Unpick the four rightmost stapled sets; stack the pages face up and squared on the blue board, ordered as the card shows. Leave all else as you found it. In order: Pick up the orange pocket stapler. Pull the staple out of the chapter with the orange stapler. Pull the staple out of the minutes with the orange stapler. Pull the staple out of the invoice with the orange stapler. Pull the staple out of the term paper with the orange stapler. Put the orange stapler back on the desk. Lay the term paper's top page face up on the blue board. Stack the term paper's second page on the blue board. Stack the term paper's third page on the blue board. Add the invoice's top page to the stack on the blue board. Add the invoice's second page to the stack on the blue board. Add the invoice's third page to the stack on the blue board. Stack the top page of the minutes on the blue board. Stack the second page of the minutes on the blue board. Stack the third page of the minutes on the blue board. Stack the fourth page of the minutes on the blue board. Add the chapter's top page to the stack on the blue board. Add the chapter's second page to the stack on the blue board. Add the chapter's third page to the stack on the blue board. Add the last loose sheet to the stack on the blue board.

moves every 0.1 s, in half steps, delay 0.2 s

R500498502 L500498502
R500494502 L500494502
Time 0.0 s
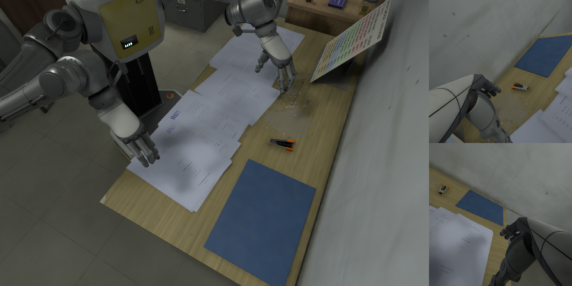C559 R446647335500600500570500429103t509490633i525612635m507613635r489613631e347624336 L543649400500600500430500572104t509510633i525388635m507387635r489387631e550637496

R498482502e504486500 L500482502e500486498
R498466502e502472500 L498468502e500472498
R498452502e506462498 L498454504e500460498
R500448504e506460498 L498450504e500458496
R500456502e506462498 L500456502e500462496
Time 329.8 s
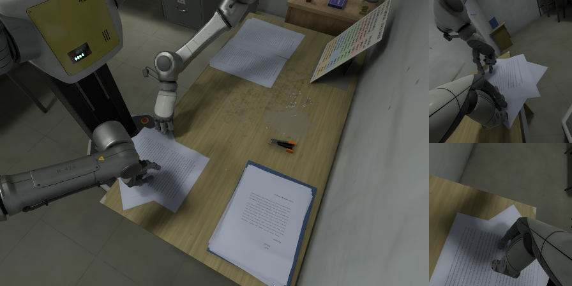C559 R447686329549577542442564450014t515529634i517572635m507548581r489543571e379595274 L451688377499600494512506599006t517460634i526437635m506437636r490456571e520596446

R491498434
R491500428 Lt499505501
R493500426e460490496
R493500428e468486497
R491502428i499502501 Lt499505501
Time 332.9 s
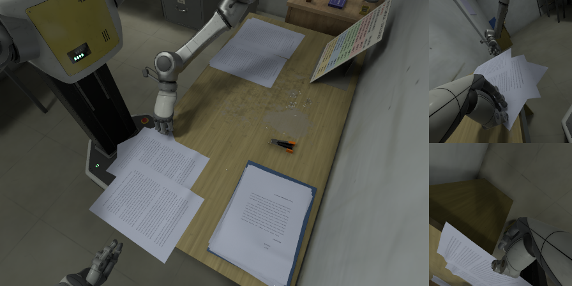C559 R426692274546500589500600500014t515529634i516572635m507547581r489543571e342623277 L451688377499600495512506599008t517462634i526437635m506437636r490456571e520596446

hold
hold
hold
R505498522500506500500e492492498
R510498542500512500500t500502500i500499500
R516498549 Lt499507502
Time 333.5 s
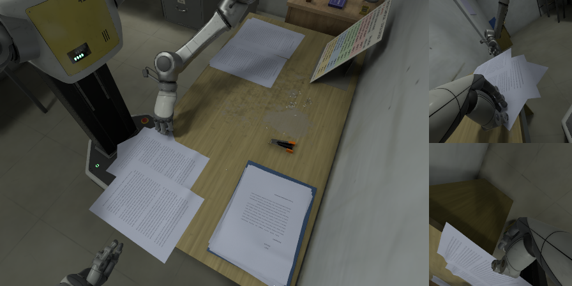C559 R427692274547500588500600500014t515529634i516572635m507547581r489543571e342623277 L451688377499600495512506599009t516462634i526437635m506437636r490456571e520596446

R520496545t501507499i501495499m500500498r500500499
R517498535t501503500i500498500m500499500r500501500
R511498524t501504500i500497500r500501500
R506498512t500503501m500500501r500500501
Rt501504500i500497500 Lt499506502
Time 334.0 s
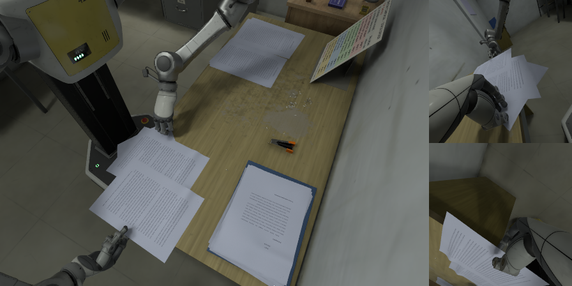C559 R431692285551500586500600500007t516534634i517569635m507547580r489544571e339621277 L451688377499600495512506599009t516462634i526437635m506437636r490456571e520596446

Rt501505500i500497501
Rt501505500i500497501
Rt501504500i501495500
Rt501504500i501493500 Lt499506501
Rt501504500i501494500
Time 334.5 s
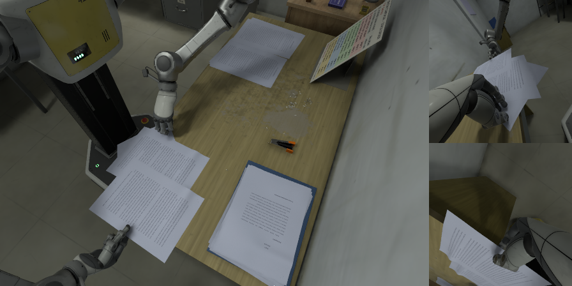C559 R432692285551500586500600500000t517541635i517564636m507547581r489544572e339621277 L451688377499600495512505599009t516462635i526437635m506437636r490456571e520596446

R500494502498500500500t501504500i501494499
R500468504490502504500t501505500i501493499
R500440504482502511500t501506500
R502424508482502511500i500495499
R504424510488502506500t501509497i501490497m500500499r500500499 L502504504t499505501
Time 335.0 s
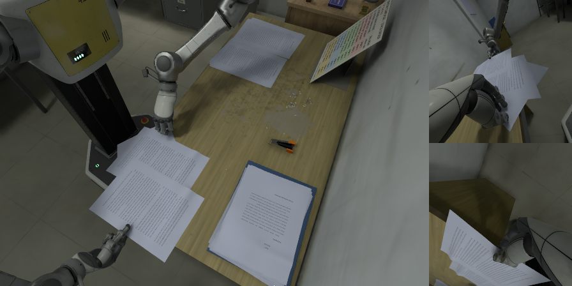C559 R432689286552505586498600496000t517544635i518560637m507547581r489544572e338618277 L451688377499600495512505599009t516463635i526437635m506437636r490456571e520596446

R504422510492502506500t502515494i502483494m500500496r500500497 L502488504
R504418510492502506500t502520493i503479493e494438496 L506468502
R504414512490502506500t502520493m500500496r500500497 L522458495t500500499
R505412514490502504500t502520493m500500497r500500497 L538460491t501496499
R505408514490502506500t502520493m500500497r500500497 L548464488t501496499e499440522
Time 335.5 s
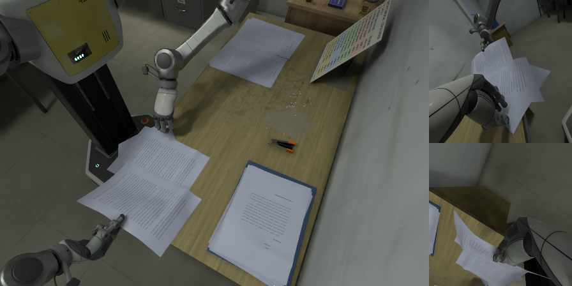C559 R433669287553518583490598485000t517543636i517559637m507547577r489544569e333600275 L452684377499600495512505599014t516467636i526437635m506437636r490456571e520594447

R507404514490502506500t502520493m500500497r500500497 L552466488
R511400514490504506500t502520493m500500497r500501497 L552466488t500498500
R517400513490508506500t502520493m500500497r500501497 L550466488
R529402515490516506500t502520493m500500497r500501497 L551466486
R543408514492524506500t502520493m500500497r500501497 L551470486
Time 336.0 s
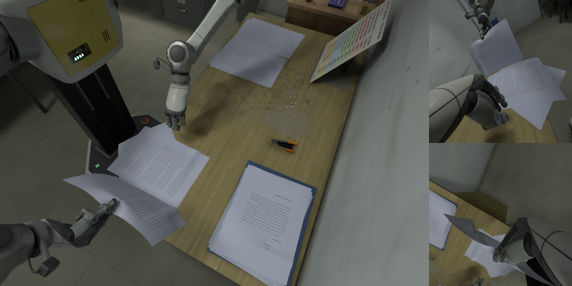C559 R435645290555528579484596477000t517543636i517559637m507547572r489544564e329585277 L464676373499600494512506599009t516462635i526437635m506437636r490456571e520579454

R557428514496530506500t502520493m500501498 L553474486
R564446509498534504500t502520493m500501498r500501499 L555478486500498498500
R566462507498536502500t502520493m500501499r500501499 L557484486498496500500
R566468507498538500500t502520493 L557488486498494500500
R566470509498540500500t502520493e550486492 L558494488500492500500
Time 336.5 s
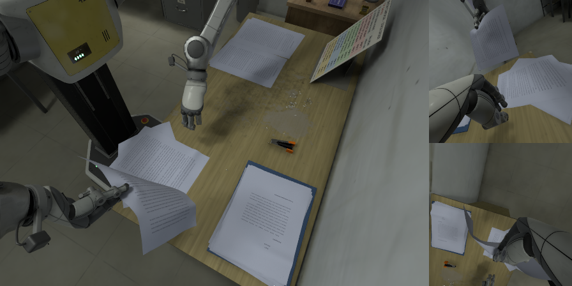C559 R449626292571535561473594477000t517543636i517559637m507548568r489546560e333578277 L478669369499600495512506599008t516462635i526437635m506437636r490456571e518570459

R566472511500538500500t502520493e556486492 L557496486500492498500
R568476511500538498500t502520493e562486494 L559500486500494498500
R572482511500538498500t502520493 L557500486500494500500
R574490511498540496500t502520493 L557500486500492500500
R579494513498540494500t502520493 L559500486498492500500
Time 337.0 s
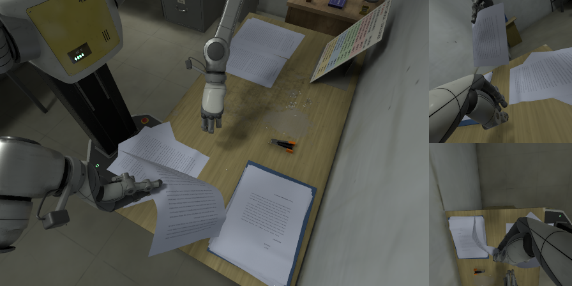C559 R468620292587535533467594487000t517543636i517559637m507549568r489546560e346575275 L494668365500600494506506600008t516462635i526437635m506437636r490456571e518567460

R581504515498538492500t502520493 L559502486498492498500
R583510517500538490500t502520493 L559500486500492498500
R583520517500536488500t502520493 L557500486500494498500
R585526517497536486500t502520493 L557500484500494500500
R587534519495536484500t502520493 L555500486500492500500
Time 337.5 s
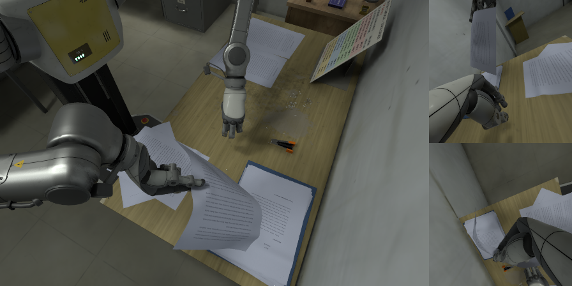C559 R490621294596529502471596498000t517543636i518559637m507549568r489546560e366572275 L510668360500600494499506600008t516462635i526437635m506437636r490456571e517567459

R589540521495534482500t502520493 L557500484498492498500
R589544521497534480500t502520493 L557500486498492498500
R589546521497534480500t502520493 L557500486500492498500
R591546520497534480500t502520493e618542549 L557498484500494500500
R583552519497532482500t502520493 L557500484500494500500
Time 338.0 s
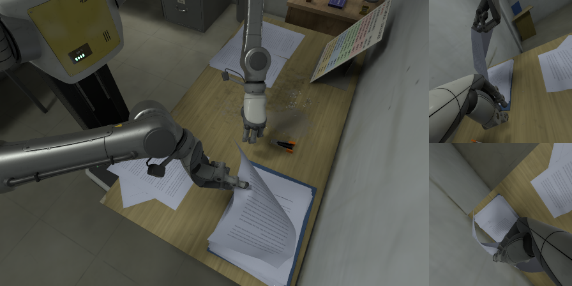C559 R514630297595514472486599502000t517543636i518559637m507549568r489546560e393575280 L525669356500600494493506600008t516462635i526437635m506437636r490456571e517568455

R547570516498522490500t502520493 L557500484500492498500
R504590510t502520493 L555500484500492498500
R480600507500502502500t502520493 L555498484500492498500
R474600507502500504500t502520493e508556502 L553498482500492498500
R472596509504500510500t502520493e508548506 L555500484500492498500e499524464
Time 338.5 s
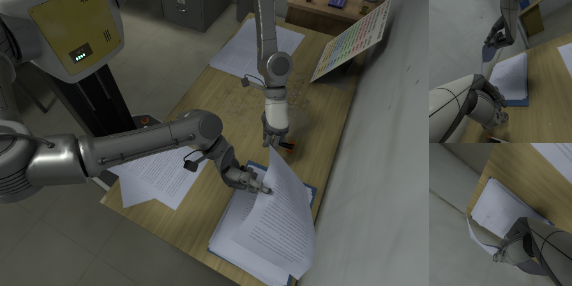C559 R527647300589504455496600502000t517543636i518559637m507549568r489546560e414587290 L541670351500600494487506599008t516462635i526437635m506437636r490456571e517569448

R472590513507500514500t502520493e506544506 L553500486498494498500
R472582513509500518500t502520493e508538508 L534500493
R472572513511500522500t502520493 L512498498500498500500
R472554513513500526500t502520493
R472536513513500528500t502520493 L494496494
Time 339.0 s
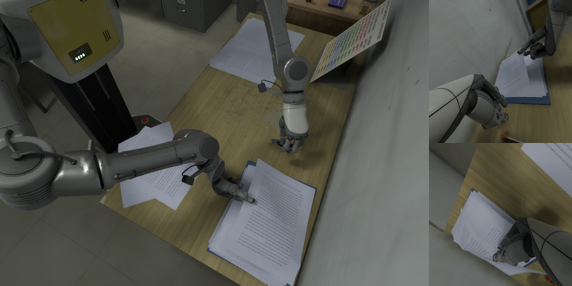C559 R521672303588516455485599507000t517543636i518559637m507549568r489546560e415599290 L553670348501600494482506598008t516462635i526437635m506437636r490456571e516573442

R476520511513500528500t502520493 L484498459
R480510511513500524500t502520493 L477498425
R486502503t502520493 L480498439
Rt502520493 L489498474
R498496502t502520493
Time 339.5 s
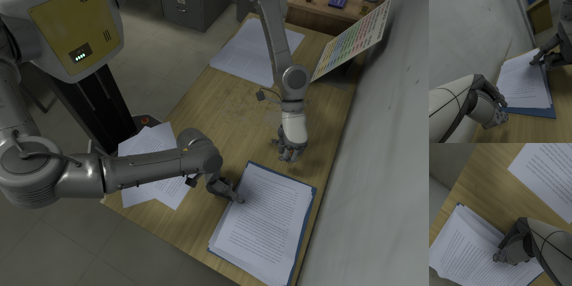C559 R515681306582540459464592518000t517543636i518559637m507549568r489546560e416601291 L550670338500600494482506598008t516462635i526437635m506437636r490456571e514574434

Rt502520493
Rt502520493
Rt502520493
R496498498t502520493
R496498498500500502500t502520493
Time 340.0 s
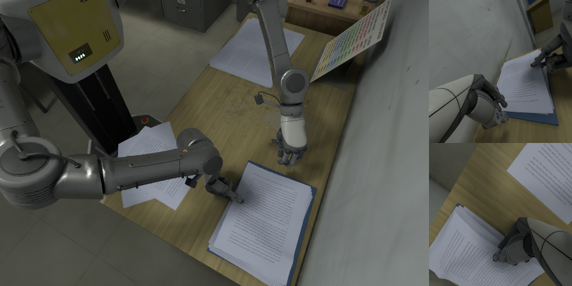C559 R514681306582540459464591518000t517543636i518559637m507549568r489546560e416601291 L550670337501600494481506598008t516462635i526437635m506437636r490456571e513574431

Rt502520493
Rt502520493
Rt502520493
Rt502520493
R492498502t502520493
R484498507500502498500t502520493
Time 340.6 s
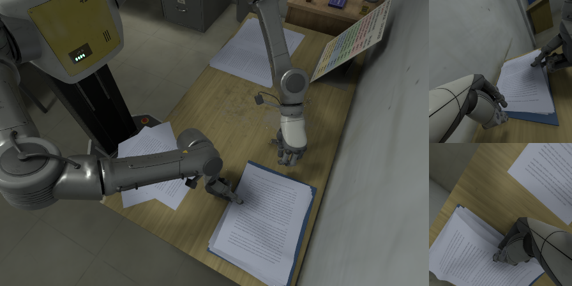C559 R514681305581541459463591518000t517543636i518559637m507549568r489546560e416601291 L550670337501600494481506598008t516462635i526437635m506437636r490456571e513574431

R476498511t502520493
R473498515500502500500t502520493
R474498513t502520493
R478498511500504500500t502520493
R490498504500504500500t502520493
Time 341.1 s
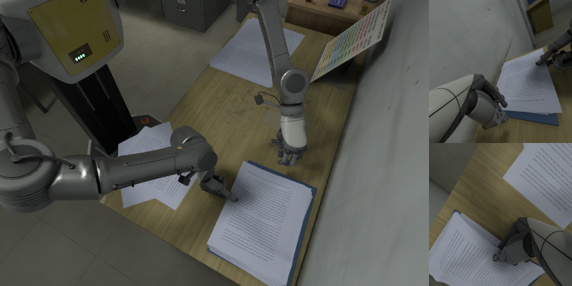C559 R509681308581541458464591519000t517543636i518559637m507549568r489546560e414600290 L550670337501600494481506598008t516462635i526437635m506437636r490456571e513574431

R504498498t502520493
R516498493500502500500t502520493
R522498491500504500500t502520493
R522498489t502520493e521504515
R520498491500502500500t502520493
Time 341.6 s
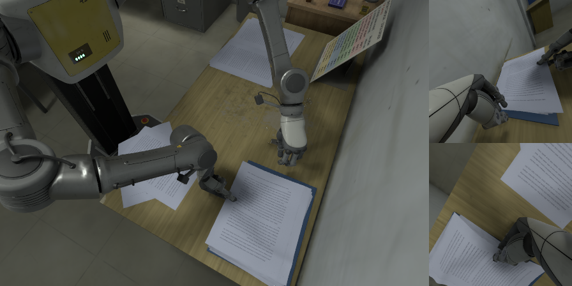C559 R510681307580541456464591520000t517543636i518559637m507549568r489546560e414600290 L550670337501600494481506598008t516462635i526437635m506437636r490456571e513574431

R514498493t502520493
Rt502520493
Rt502520493
R498498502t502520493
Rt502520493
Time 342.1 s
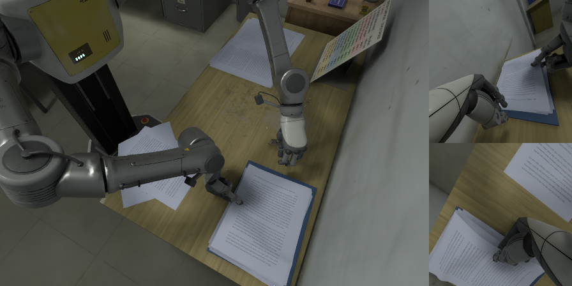C559 R514681305579541454465591520000t517543636i518559637m507549568r489546560e417601292 L550670337501600494481506598008t516462635i526437635m506437636r490456571e513574431

Rt502520493
Rt502520493
R498496502t502520493
Rt502520493
Rt502520493
R498498502t502520493
Rt502520493
Rt502520493 L496498496
Rt502520493 L489500462
Rt502520493 L481502425
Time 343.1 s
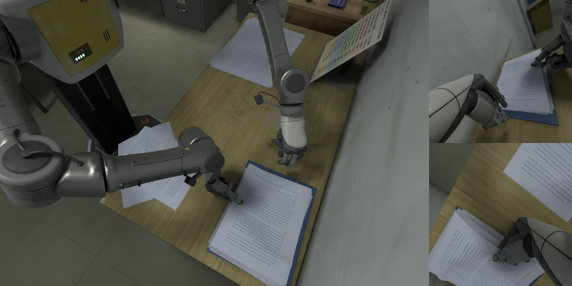C559 R514681306579541454465591520000t517543636i518559637m507549568r489546560e417601292 L550670337501600494481506598008t516462635i526437635m506437636r490456571e513574431

Rt502520493 L472510405
Rt502520493 L475522411500500498500
Rt502520493 L482552443
Rt502520493 L489574474
Rt502520493 L496568496
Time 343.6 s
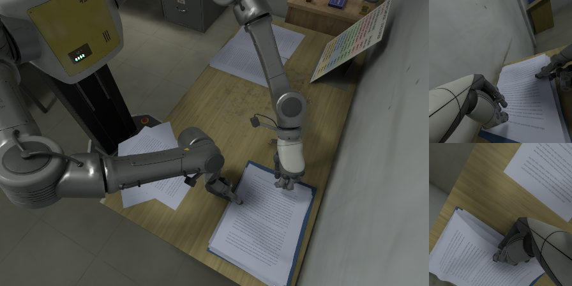C559 R514681305579541455465591520000t517543636i518559637m507549568r489546560e417601292 L545674318501600495482505598008t516462635i526437635m506437636r490456571e506580415

Rt502520493 L498540502
Rt502520493 L498516504
Rt502520493i503481493 L496506504
Rt501514495i502486495m500499503r500499503 L498502504
Rt500502497i501497498m500499506r500499506
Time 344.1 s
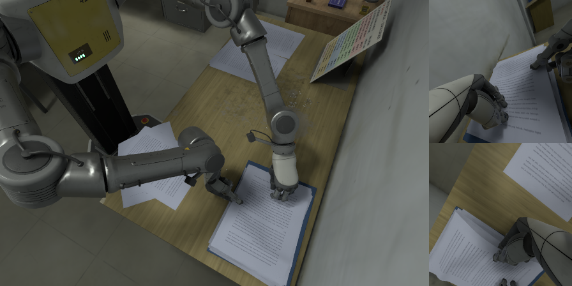C559 R514681306579541455465591520000t517543636i517559637m507549568r489546560e417601292 L545686316501600494482506598008t517462635i526437635m506437636r490456571e505593411

Rt499495499i499504499m500497509r500496508 Lt500501500
Rt499494499i499506499m500498506r500498508
Rt499493500i499507500m500500502
Rt500497500i500503500m500500502
Rm500500503
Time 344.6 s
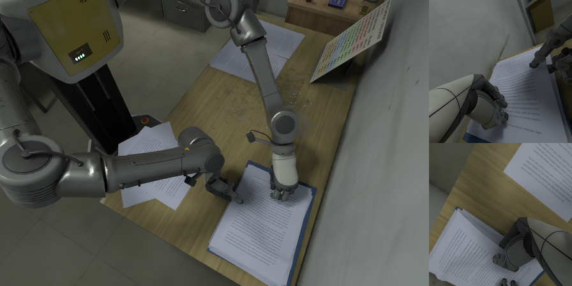C559 R514681305579541455465591520000t517538634i517563635m507546577r489543570e417601292 L545686316501600494482506598008t517461634i526437635m506437636r490456571e505593411

R500498502500500502500t500499500i500502500
R502492500507502514500m500501502 Lt500502500
R506486498515500525500t500498500
R506484496519500531500t499497500i499503500
R504488498519500533500t500498500i500502500
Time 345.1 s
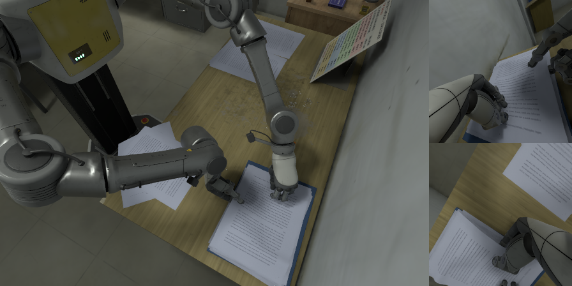C559 R514680305576547455459588523004t516536634i517566635m507546580r489543571e418600292 L545686316501600494482506598008t517462634i526437635m506438636r490456571e505593411

R500488502517500531500t499496500i499504500
R490490506517500529500t500498500i500502500 Lm501499499
R472492513515500525500t499496500i499504500
R457492522511500522500 Lm500499500
R453486524506500512500t500498500
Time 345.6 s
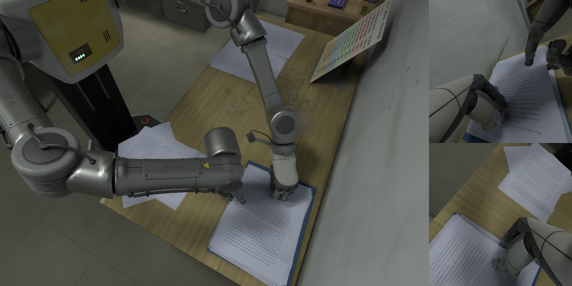C559 R513678306559573466436568537010t515531634i517570635m507547581r489543571e423601297 L545686316501600494482506598008t517462634i526437635m507437635r490456571e505593411

R457480522
R472486513
R488494506
Lt500501501
hold
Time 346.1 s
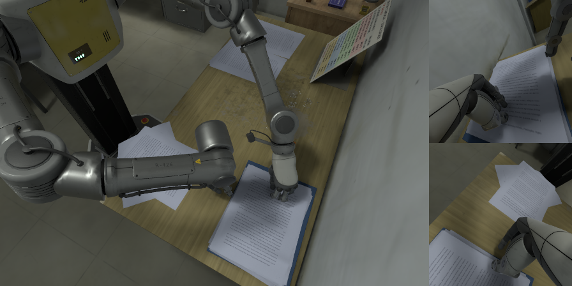C559 R503676311554579469432562539014t515529634i516572635m507547581r489543571e419599294 L545686316501600494482506598009t516462634i526437635m507437635r490456571e505593411

hold
hold
R482500507500490500500 L498478502t500502500
R464502511500480500500 L496460510
R455502514500476500500 L482462545
R455502516500474500500 L461478582t500499500
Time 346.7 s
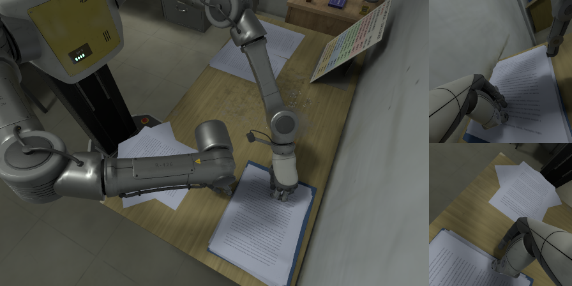C559 R502676311554579471431561538014t515529634i516572635m507547581r489543571e418599293 L545685316501600494482506598009t516462635i526437635m507437635r490456571e505592411

R457504516500474500500 L454486604
R459504516500474500500 L452488606
R459504514500476500500 L446490602
R459504514500476500500 L436492595500504502500
R458504512500476500500 L425496587500506502500
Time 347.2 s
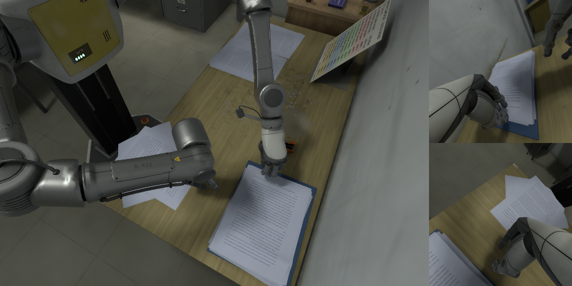C559 R491677315560578484424562521014t515529634i516572635m507547581r489543571e410598287 L536679335502600494481507598009t516462635i526437635m507437635r490456571e515579433

R458502512500474500500 L417500577502508502500
R458502512500474500500 L408504566502510502500
R460504512500474500500 L400506554502510502500e503500532
R460504514502476500500 L396508544502512502500e503504520
R460502512502476500500 L391508538502514502500e502510510
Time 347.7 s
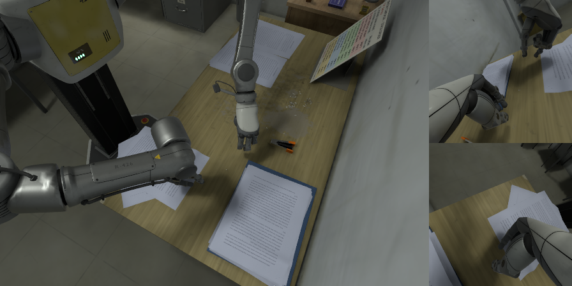C559 R481678319562578498422563503014t515529634i516572635m507547581r489543571e402597282 L517678356502600493486507599009t516462635i526437635m507437635r490456571e519577455

R460504512500476500500 L391510536502514502500e502514502
R460504512500474500500 L393508534500512502500e502516496
R460504514500474500500 L391508534500512502500
R460502514500476498500 L391508534500514502500
R460504514500476498500e476496491 L391508534502514502500
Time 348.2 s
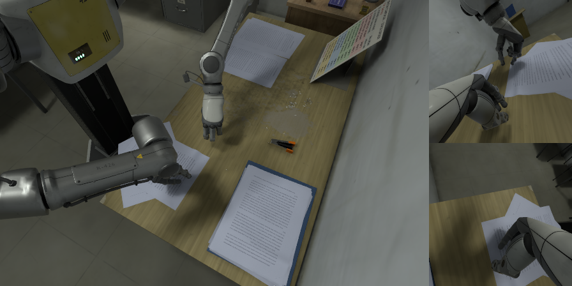C559 R471680323562578512424563485014t515529634i516572635m507547581r489543571e394597279 L490680366501600494497506600009t516462635i526437635m507437635r490456571e520580459

R459504514500474500500e478492493 L391510536502512500500e501526466
R460504514500474500500 L393508534500512500500e501532464
R460502514500476500500 L399512532500512500500e498542460
R460504514500476500500 L425530525500510502500e499554468
R460504514500476500500 L457544516500506502500
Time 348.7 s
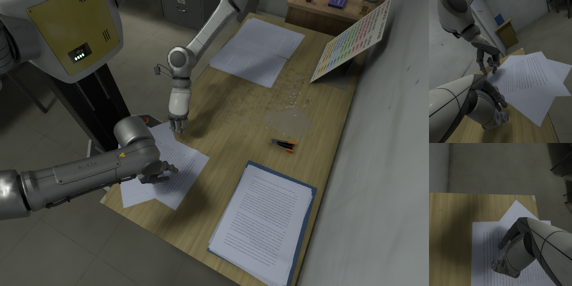C559 R460681327558577526430564468014t515529634i516572635m507547581r489543571e387595276 L462682375500600494508506599009t516462635i526437635m507437635r490456571e520587453

R460504514500474500500 L480532509
R460504514500476500500
R466516511500480500500 L498506502
R478526507500486500500
R488518490 Lt499503501
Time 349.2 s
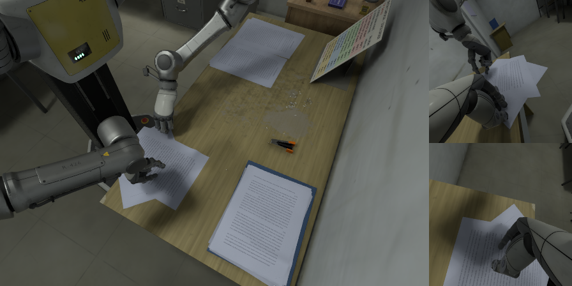C559 R450682330552577538439564453014t515529634i516572635m507547581r489543571e381595275 L451688379499600494513506599007t517460634i526437635m507437635r490456571e520598448

R493506470 L502506500500500500500t499504501
R494500452
R494500442
R494498438i500502501 Lt499505501
R494498438
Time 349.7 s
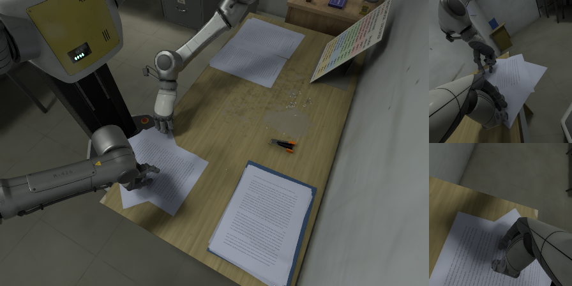C559 R446686326549577541442564450013t515529634i516571635m507547581r489543571e375596273 L451688379499600494513506599007t517460634i526437635m507437635r490456571e520597448

R494500438500500500500 Lt499505501
R494502438
R494502436i500503501 Lt499505501
R492500438 Lt499506501
R492500438i499505501 Lt499506502
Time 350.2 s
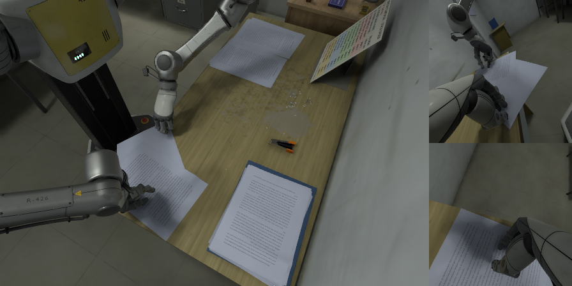C559 R445686309549577542442564450013t515529634i517570635m507547580r489543571e365594272 L451688378499600494513506599008t517461634i526437635m507437635r490456571e520597448

R494500444i499505500e484492501 Le500506504
R497500466i499506500 Lt500501500i500502499m500501499
R500496488500500498500 Lt500495498i499504499m500504499r500500497
R498482496506498492500i499506501 Lt500502500i500499500m500500501r499500500
R492472494513496485500i499506501 L500504502t499503502i500498501m500499501r500500501
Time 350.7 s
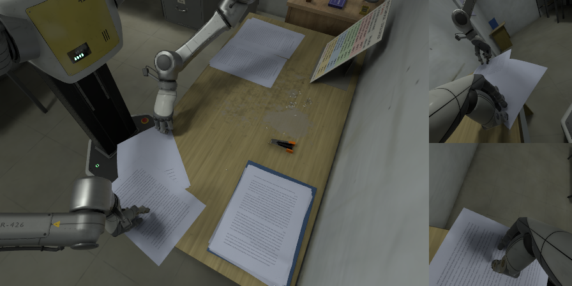C559 R443686294549577542442564450013t515529634i517570635m507547581r489543571e359592272 L450688378499600494513506599007t517461634i526438635m507437635r490456571e520597448

R477476477521490481500i499500500 Lt499506503
R466488461527486479500i500497500 Lt499506502
R460496450529486477500 Lt499507502
R460498450529486477500 Lt499508502
R458498450529484475500
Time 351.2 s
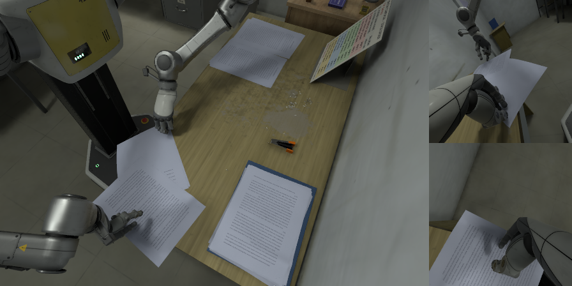C559 R439682290554564555453577457015t515529634i516575636m507547580r489543571e346592273 L450688378499600494513506599005t517458634i526437636m507437635r490456572e520598448

R460498452529484475500 Lt499508502
R466506457529484475500i500499500 Lt498508502
R475518467529486475500 Lt498509502
R485534481529486477500
R492546490529484477500
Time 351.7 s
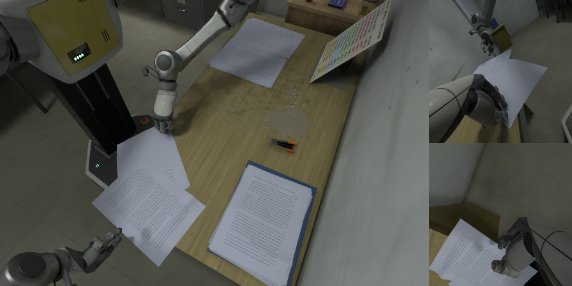C559 R429681278555535576476593474014t515529634i516573636m507547580r489543571e334600275 L450688378499600494513506599007t517460634i526437636m507437635r490456572e520598448

R498552496529484477500 Lt498509501
R498548498525486479500
R500530500515492485500 Lt498509501
hold
hold
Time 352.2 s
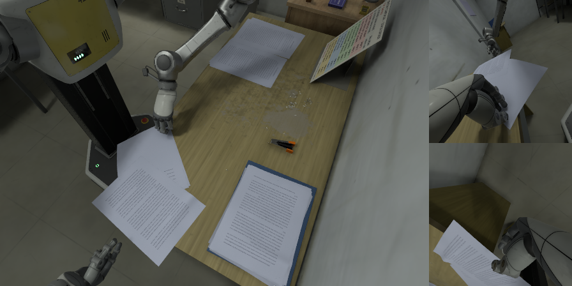C559 R426691274547504588498600497014t515529634i516572636m507547580r489543571e341620277 L450688378499600494513506599008t517462634i526437636m507437635r490456572e520597448

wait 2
Lt499507502
hold
R502498502
Lt499506502
hold
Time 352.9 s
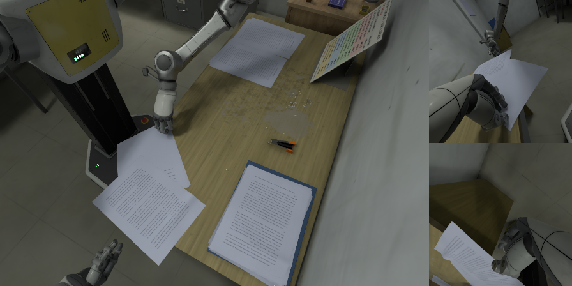C559 R426692274546500589500600500014t515529634i516572636m507547580r489543571e342623277 L450688378499600494513506599010t516463634i526437636m507437635r490456572e520597448

hold
hold
R497498518500510500500
R495498534500520500500 Lt499506501
R494498540500524500500e446478506
R496498540500522500500t500502500i500497500
